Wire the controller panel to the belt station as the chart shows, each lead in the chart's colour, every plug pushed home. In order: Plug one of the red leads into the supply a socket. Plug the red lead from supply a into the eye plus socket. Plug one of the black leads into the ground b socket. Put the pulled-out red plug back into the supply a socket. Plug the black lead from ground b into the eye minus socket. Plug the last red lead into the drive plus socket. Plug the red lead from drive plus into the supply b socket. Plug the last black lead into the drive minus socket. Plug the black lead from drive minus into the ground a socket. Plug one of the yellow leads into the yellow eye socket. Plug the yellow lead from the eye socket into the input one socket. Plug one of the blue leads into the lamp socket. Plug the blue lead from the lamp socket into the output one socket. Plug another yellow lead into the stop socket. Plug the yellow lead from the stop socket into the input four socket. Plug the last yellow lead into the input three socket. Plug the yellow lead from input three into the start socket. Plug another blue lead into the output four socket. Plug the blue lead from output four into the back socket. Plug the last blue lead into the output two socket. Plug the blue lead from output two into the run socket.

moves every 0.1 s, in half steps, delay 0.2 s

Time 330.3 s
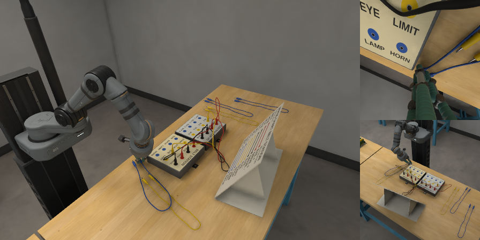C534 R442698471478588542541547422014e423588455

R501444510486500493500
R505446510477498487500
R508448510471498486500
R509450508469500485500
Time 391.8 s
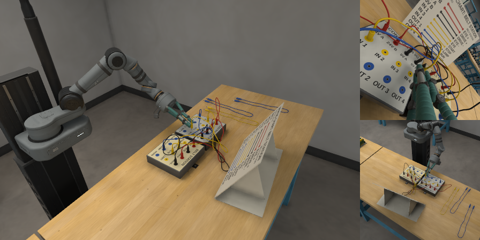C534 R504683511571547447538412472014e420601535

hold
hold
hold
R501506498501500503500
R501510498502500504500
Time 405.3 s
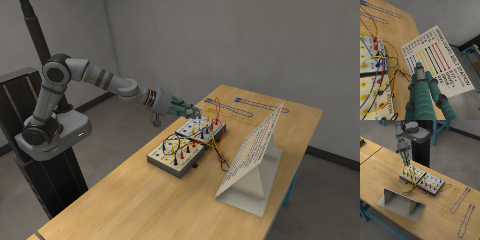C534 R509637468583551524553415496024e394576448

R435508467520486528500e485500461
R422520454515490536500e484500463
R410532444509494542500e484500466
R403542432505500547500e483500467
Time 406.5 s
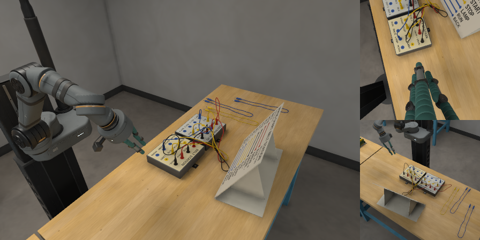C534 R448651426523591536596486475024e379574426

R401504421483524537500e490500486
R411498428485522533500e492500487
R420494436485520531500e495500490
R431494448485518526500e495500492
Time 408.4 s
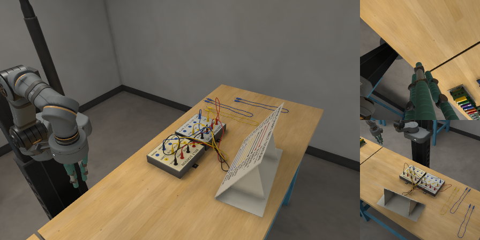C534 R407651395482598512580521444024e374574421

B500501500
B500504500
B500509500
B500515500
B500520500
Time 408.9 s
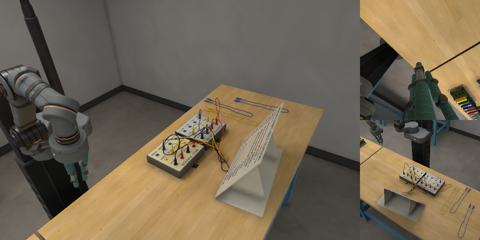C534 R408651396482598512580521444024e375574423

B500525500
B500530499
B500535499
B500540500
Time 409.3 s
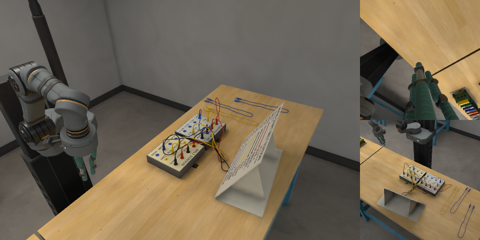C534 R414651405483598512580521444024e381574431

B500544500
B499548499
B499552499
B500556500
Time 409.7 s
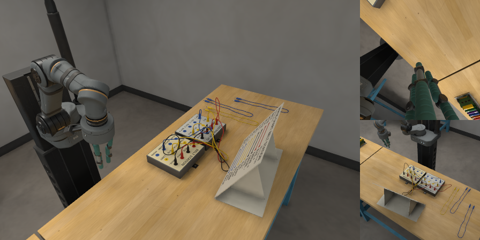C534 R426651420482598512580522444024e392574447

B500559500
B499562499
B499565499
B500567499
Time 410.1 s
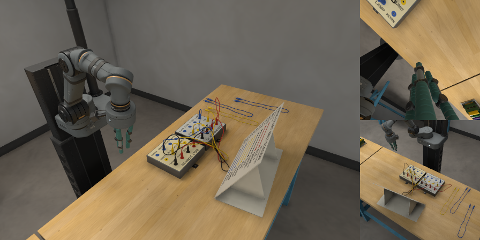C534 R441651441482598513580522444024e408574468

B499569499
B499571499
B499572500
B499573500
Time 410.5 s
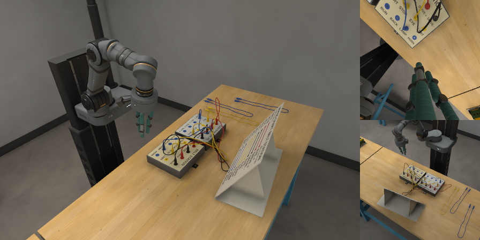C534 R459651465482598512580522444024e425574492

B499573499
B499573499
B499573499
B499573499
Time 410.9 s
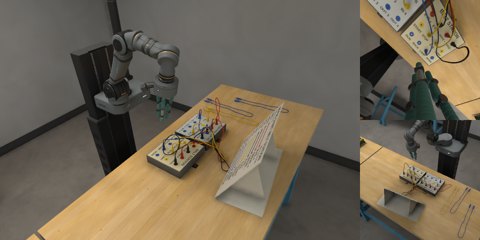C534 R475651488482598512580522444024e440574511

B499572499
R502500501 B499569499
B499567499
B499566500
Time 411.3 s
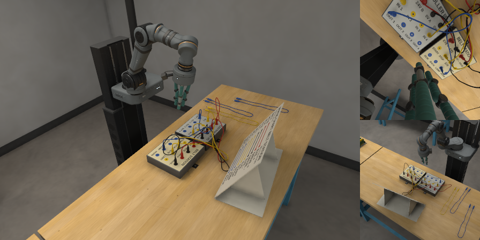C534 R497651516482598512580521443024e463574543

B499563500
B499560499
B499557499
B499553500
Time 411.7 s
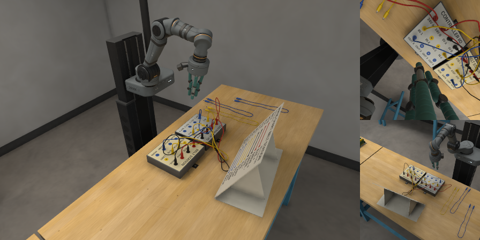C534 R513651539482598512579521443024e480574565

B499549500
B499545499
B499541499
B499536500
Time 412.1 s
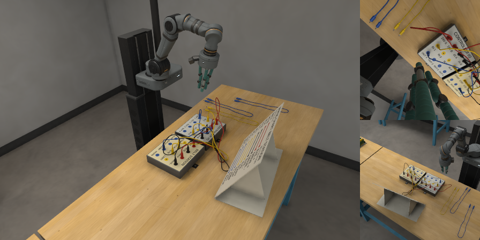C534 R525651554482598512579522443024e490574579

B499531500
B499526500
B500521500
B500516500
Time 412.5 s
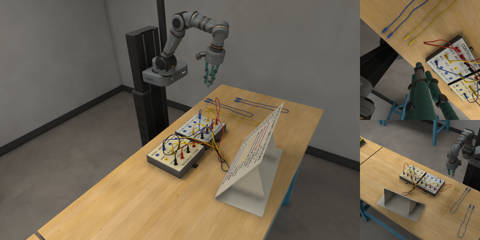C534 R533651567482598512579521443024e499574592

B500511499
B500505499
hold
hold
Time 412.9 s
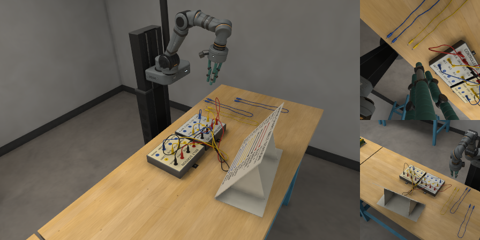C534 R537651571482598512579521443024e504574598

hold
hold
hold
hold
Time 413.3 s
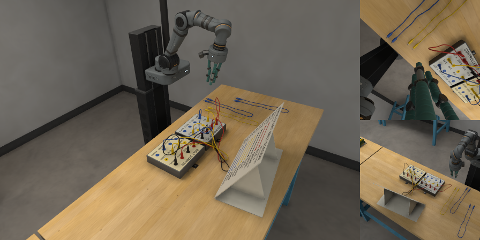C534 R537651571483598513579521443024e504574598

hold
R512504500503500499500
R522512503504500501500
R529532502506500502500
R529552502509498501500
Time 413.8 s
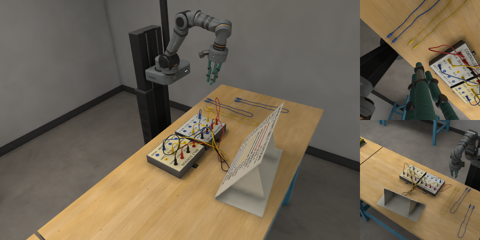C534 R538651571483598514579522443024e506575597

R522574500508498503500
R513590499507498504500
R509598501504498505500
R509598501501498506500
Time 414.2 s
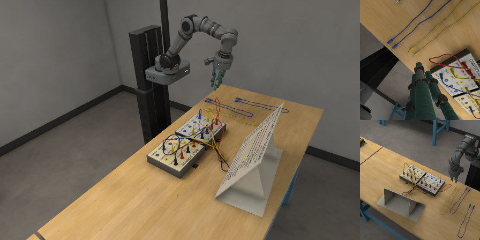C534 R544665572480596520579528446024e514582592

R509592501500500507500
R507586500497500508500
R506564499496500507500
R503540502
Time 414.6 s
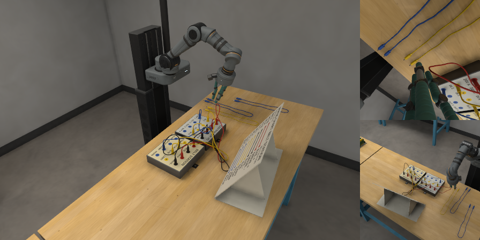C534 R545683572475594522578533447024e521589588

R502518501497500501500e501514498
hold
hold
hold
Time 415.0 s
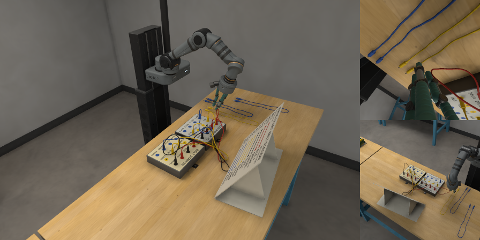C534 R546694572471594520577535446024e525595586

R490506508502498504500
R479512515506498506500
R470516521506500509500
R463518524507500512500
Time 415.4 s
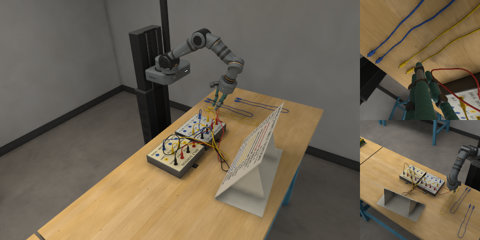C534 R545694573470593521577536447024e525595586

R462520525507500512500
R466520523508500510500
R476522515506500506500
R488522507
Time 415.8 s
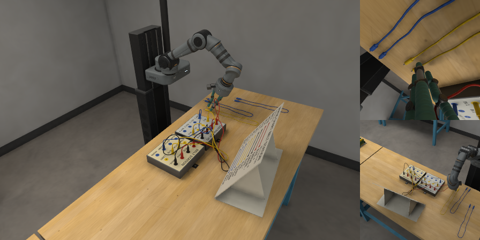C534 R538698578463590525574544449024e526597586

R495518504
R499512502
hold
R500506500
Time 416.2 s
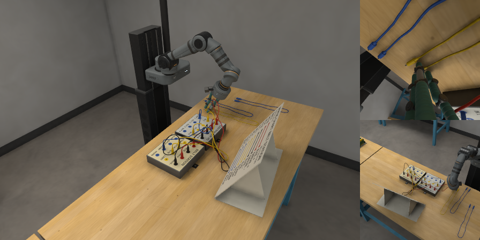C534 R534702580461588527572548450024e526599585

hold
hold
R500506500500500500476
hold
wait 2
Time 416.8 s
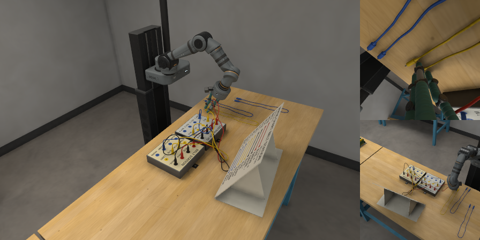C534 R534702580461588527573547450022e526599585

hold
hold
R500502500500500500500
hold
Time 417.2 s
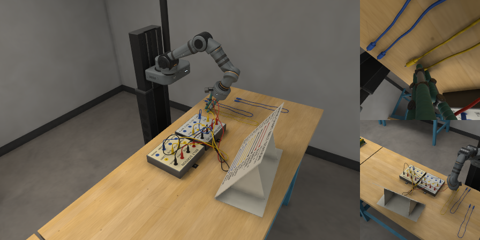C534 R534703580461588527572548450014e527599585

hold
hold
R500494500502498494500
R500486500502498487500
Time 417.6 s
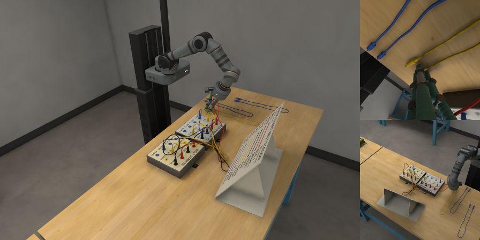C534 R534703580461588527572548450014e527599585

R497472501504498476500
R496458502504496469500
R500446507506496466500
R506438513507498464500
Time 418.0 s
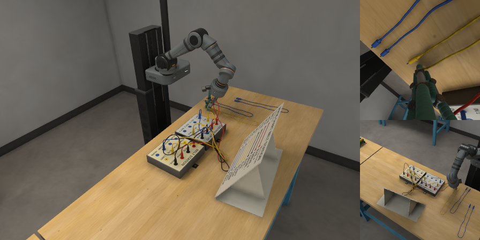C534 R534697580475593528581536453014e516591586

R508430517507500464500
R504422517507500464500
R494414506505500463500
R485412490504502464500
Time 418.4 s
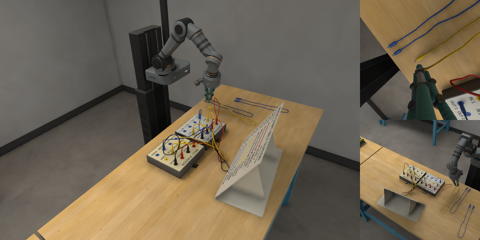C534 R535684583498595530587516454014e502581590

R478418476503504466500e405476517
R475430462501504465500
R468454439497504465500
R465476418492504468500
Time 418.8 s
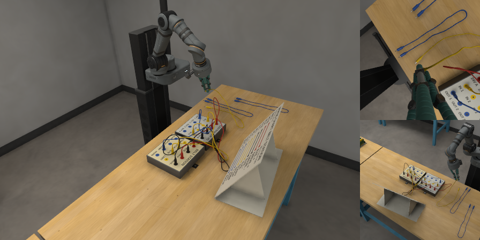C534 R532666580524592530588493453013e481572596

R461490406489506469500
R461496403486506470500
R460498404483506472500
R461500406479506474500
